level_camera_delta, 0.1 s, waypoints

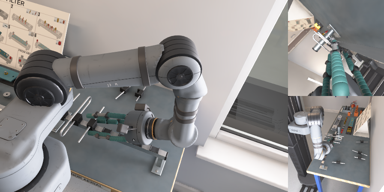R -90 637 516, -86 39 33, 36 92 -13, 50. Base. Camera 1586, 8 69 72, 99 -11 0

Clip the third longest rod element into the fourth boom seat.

R527463501482508500500 B500500500
